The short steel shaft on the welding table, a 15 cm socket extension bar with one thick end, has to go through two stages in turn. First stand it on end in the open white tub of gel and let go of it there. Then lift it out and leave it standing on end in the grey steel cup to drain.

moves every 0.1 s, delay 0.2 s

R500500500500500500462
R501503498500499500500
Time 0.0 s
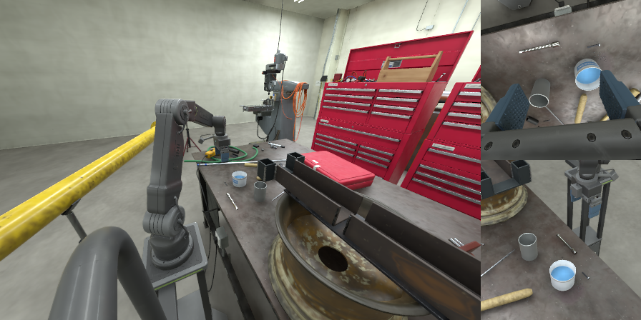C526 R476591448500600500459500591094

R504507494500498500500
R507511490500495500500
R509514487501490500500
R509516486501485500500
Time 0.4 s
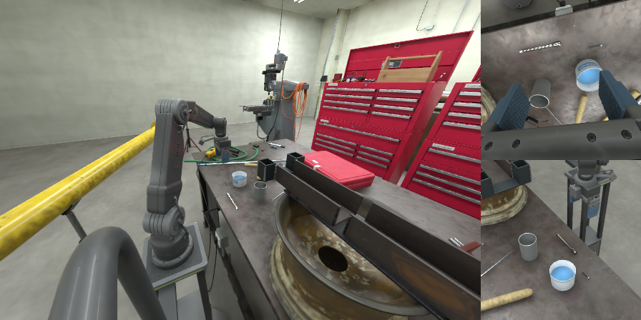C526 R478594445500600500454500589078

R510517485501482500500
R510518486501481499500
R510518486501480499500
R509518486500480499500
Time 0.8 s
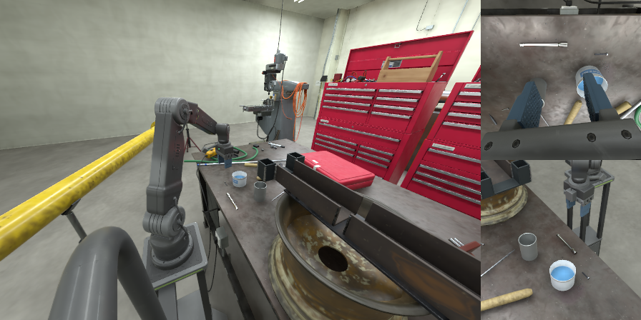C526 R481601440500600502436499577056

R509519486500481500500
R509519486501481500500
R509519487501481500500
R509519487501481499500
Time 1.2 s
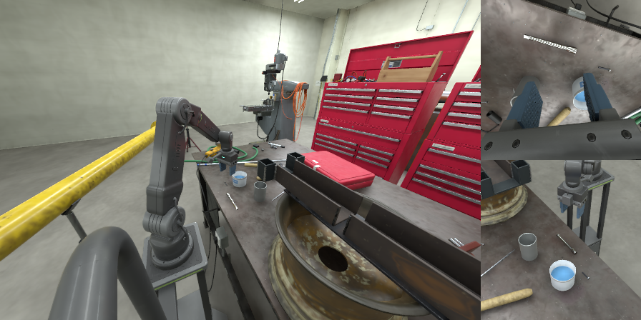C526 R485609434500600503417498555056

R508520488501480499500
R508521488501480500500
R508521488501481500500
R508521489501481499500
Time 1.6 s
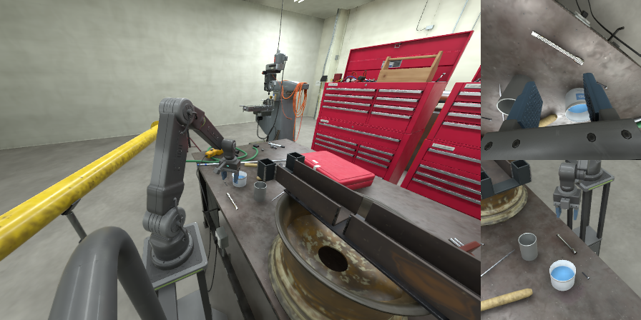C526 R488617429499600504405498530056

R507521489501481499500
R507522490501480500500
R506522491501480500500
R505523492500481499500
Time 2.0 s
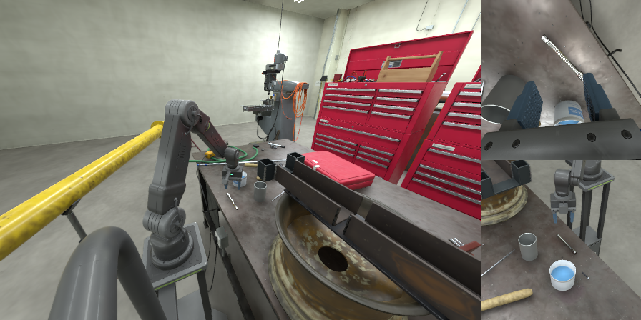C526 R492626424499600505400499503056

R505523492501481499500
R505523493501481500500
R504523494501481500500
R503524495501483499500
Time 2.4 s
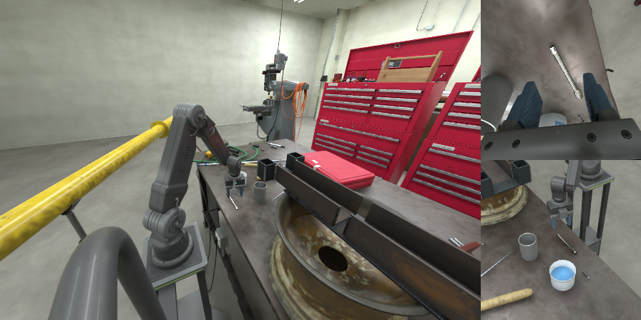C526 R494637421497600506404499472056

R503525495500487499500
R502523497500492500500
R501519499500496500500
R500512500
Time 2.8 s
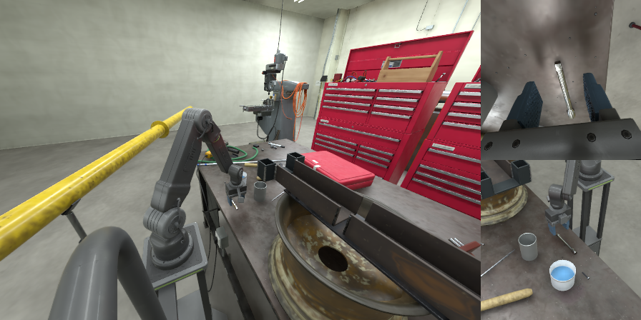C526 R495646419497600506410500457056

R500505500
R500501500
hold
hold
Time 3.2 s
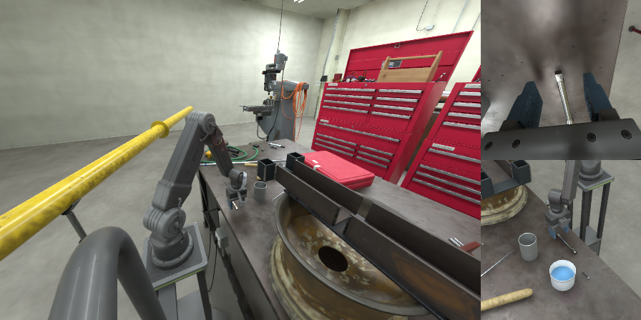C526 R495649419497600506410500456056

R500501500500500500474
R500503500
R500505500
R501505500
R501506500500501500500
R501506500
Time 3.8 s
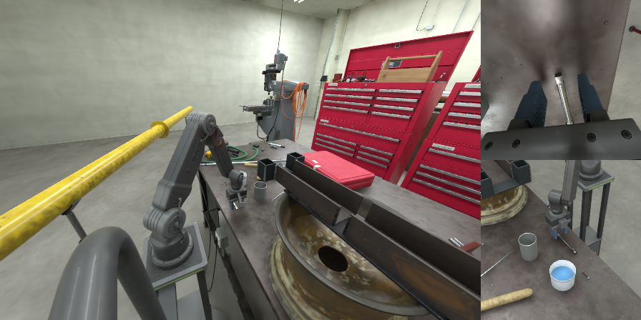C526 R495651419497600506410500456034

R501506500
R500506500
R500506500
R500506500
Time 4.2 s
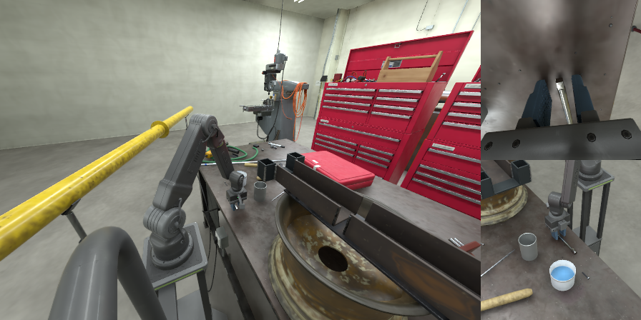C526 R495653419497600506410500457030

R500506500
R500500500
hold
hold
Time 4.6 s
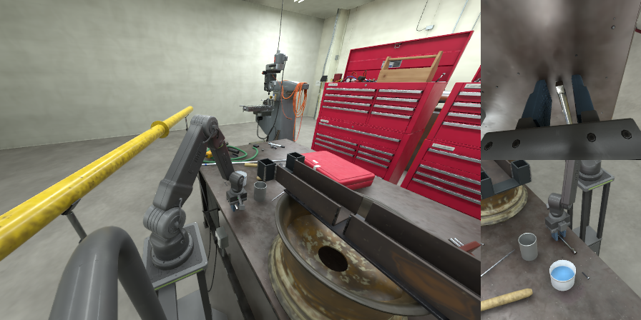C526 R495654419497600506410500456030

hold
hold
hold
R500499500500500500470
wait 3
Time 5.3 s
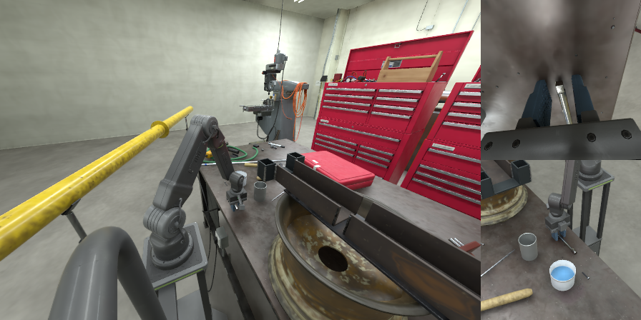C526 R495654419497600506410500457023

hold
hold
hold
hold
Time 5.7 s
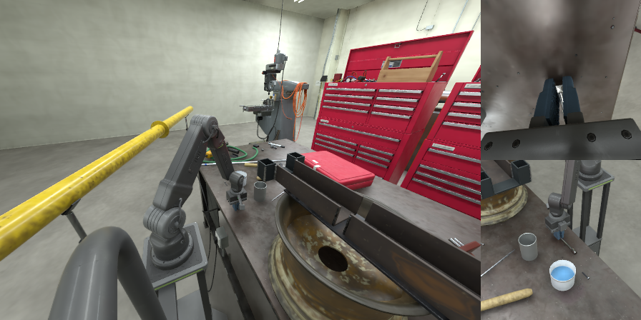C526 R495654419497600506410500457009

hold
R500494501
R500486501
R501478502499498497500
R501473504498495493500
R502473505495492490500
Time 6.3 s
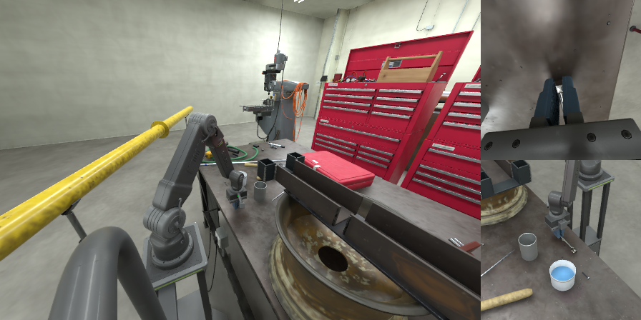C526 R495649419499600505410501456009

R503475506494491487500
R503476508494490485500
R502476509494490485500
R503477511494490485500
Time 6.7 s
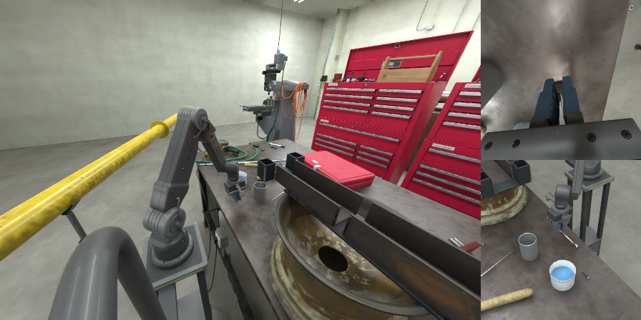C526 R496638422516599498418512444009

R503477511494489485500
R503478512494489485500
R502478513494490485500
R502479515493490485500
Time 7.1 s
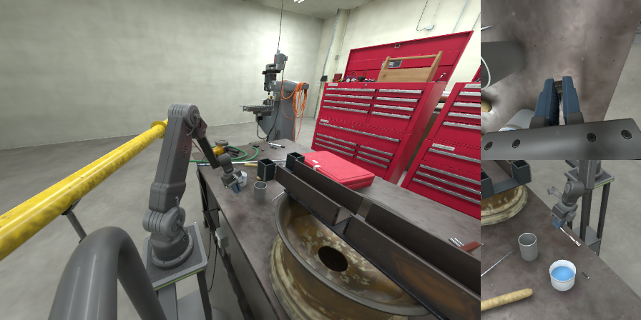C526 R497628426537593494431523431009

R503479516493490485500
R503480517494489485500
R502480517494489485500
R502481519494490485500
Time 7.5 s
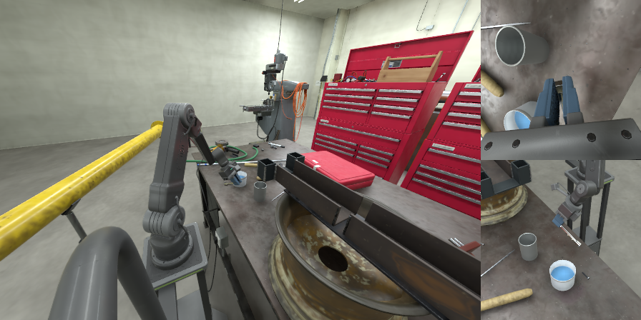C526 R499620433558581492448529420009

R502482520494490485500
R502483520493490485500
R501484521493489485500
R502485522494489485500
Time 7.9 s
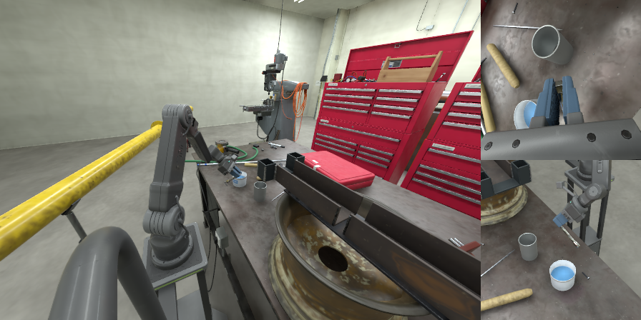C526 R499612441575566495467530410009

R502486523494489485500
R501487524493490485500
R501488524493490485500
R501489525494490485500
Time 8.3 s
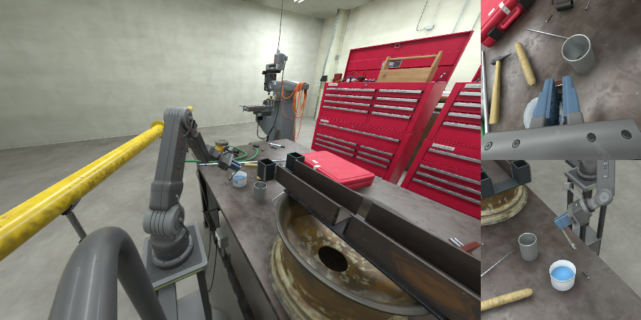C526 R500606450587548502487526404009

R500490525494489485500
R500492525494489485500
R500493526494489485500
R500495526493490485500
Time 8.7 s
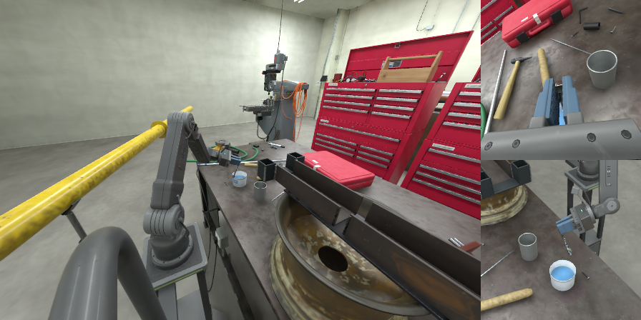C526 R500602461595529512507517402009

R500496527493490485500
R500497527494491486500
R499499526495492489500
R499501523497494493500
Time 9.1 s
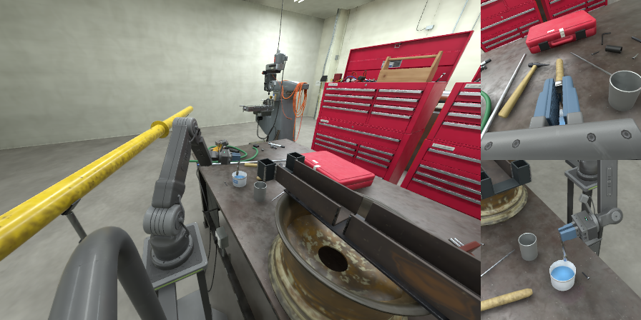C526 R500600472597510523523505403009

R500501517499497496500
R500501509
R500500503
hold
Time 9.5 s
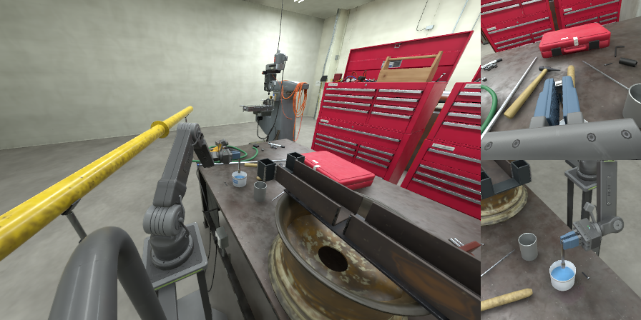C526 R500601479596504528528500404009

hold
R500505500
R500511500
R500521500
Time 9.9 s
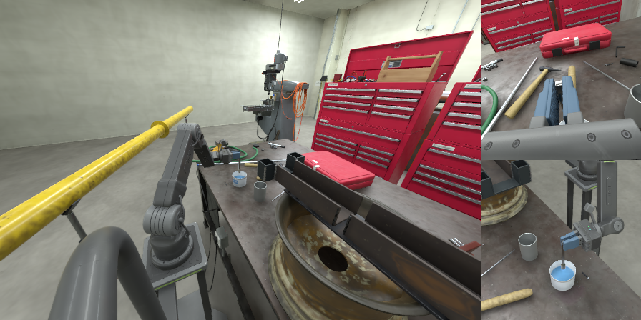C526 R500602479596504528528500404009

R500529500
R500534500
R500533500
R500525500
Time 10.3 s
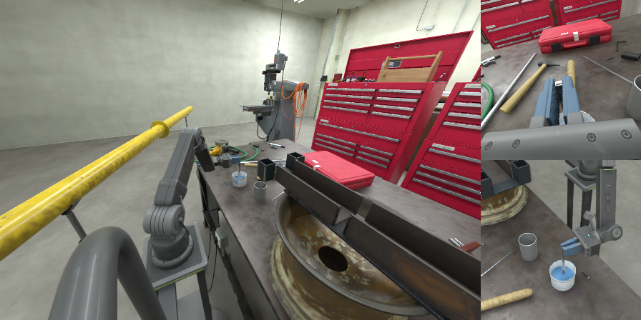C526 R500614479596504528528500404009

R500516499
R500507499
R500502500
hold
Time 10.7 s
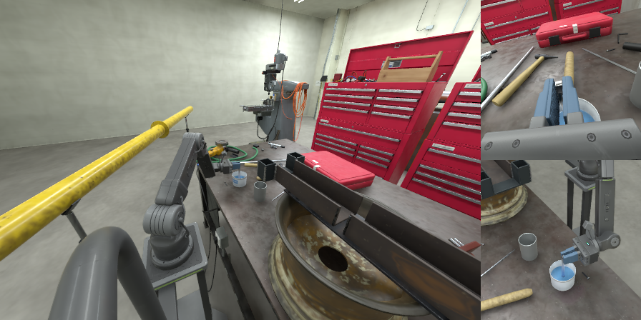C526 R500620479596504528528500404009

hold
R500501500
R500503500
R500505500
R500506500500500499500
R500506500
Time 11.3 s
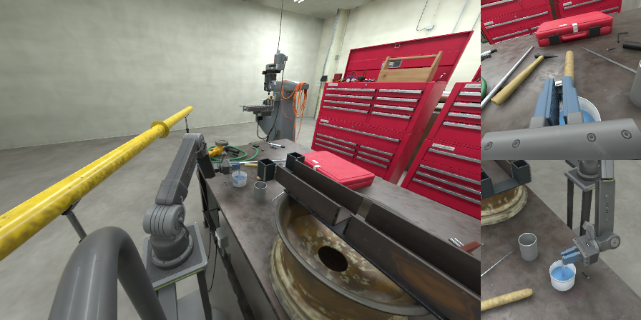C526 R500620479596504528528500404009

R500500500
hold
hold
hold
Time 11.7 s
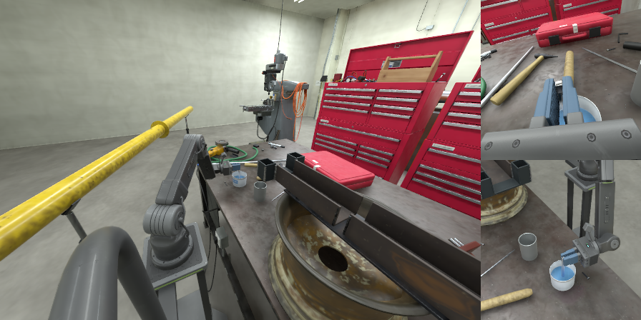C526 R500621479596503528528500404009

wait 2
R500500500500500500540
R500500500500500500540
R500500500500500500540
R500500500500500500540
R500500500500500500537
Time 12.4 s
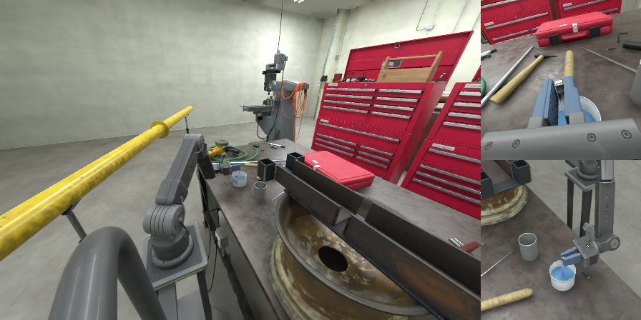C526 R500621479596503528528500404021

hold
hold
hold
hold
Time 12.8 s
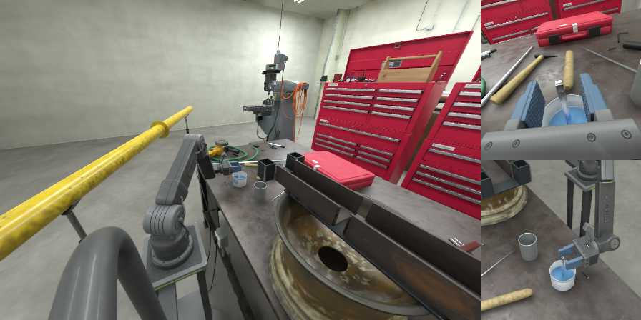C526 R500621479596503528528500404058

hold
R504500501500500500478
R506500502500500500460
R505500502500500500460
R502500501500499500460
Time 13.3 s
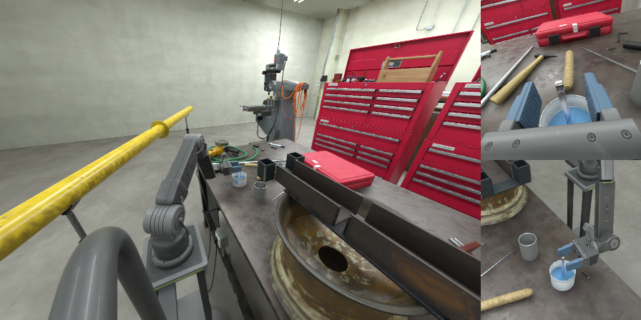C526 R501621480596503528528500404058

R500500500499500500460
R500500499500500500460
R500500500500500500500
hold
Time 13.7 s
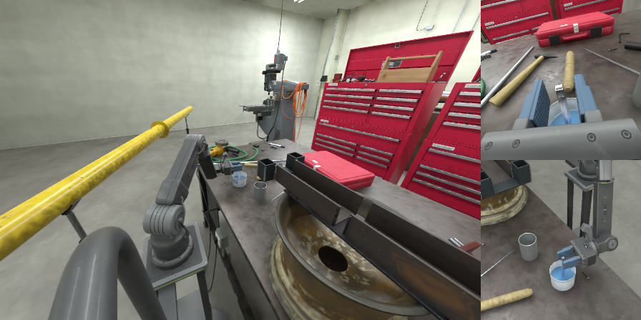C526 R502621480596504528528500404026

hold
hold
hold
R500499500
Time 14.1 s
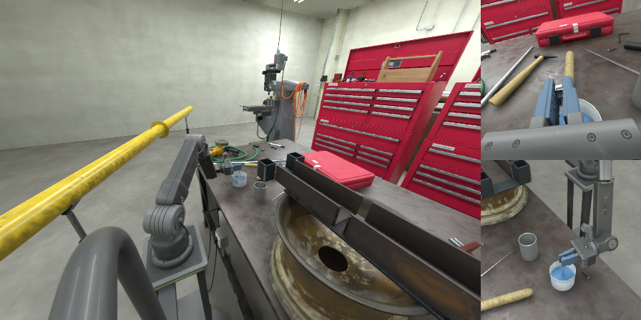C526 R502621480596504529529500404009

R500494500
R500487500
R500474499
R501463498
R506457493
R511458486
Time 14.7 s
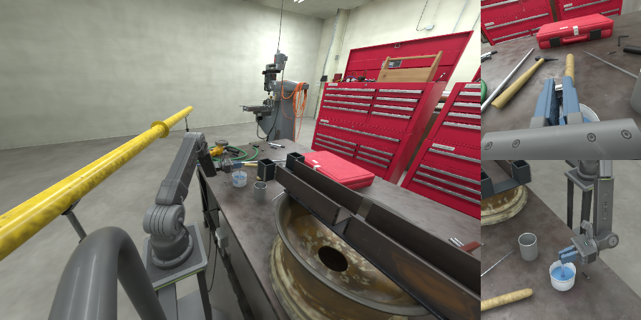C526 R502614480596504529529500404009

R519465475
R526474466
R531484460
R533490458
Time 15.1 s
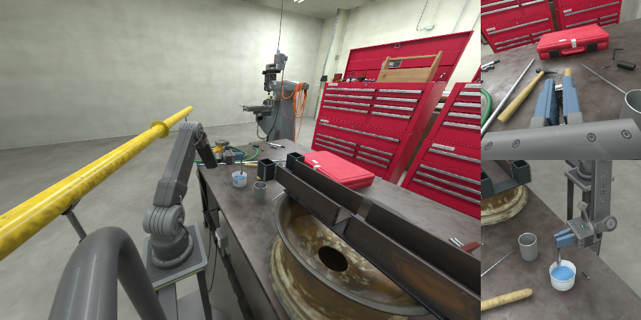C526 R508598472596504529529500404009

R533495457
R532498458
R530500461
R527501466
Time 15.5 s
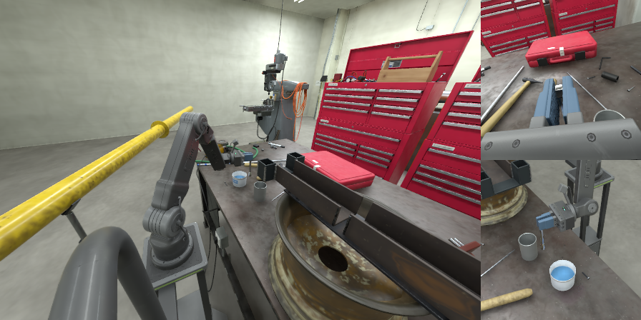C526 R521594455596504529529500404009

R519501475
R512501484
R505501493
hold
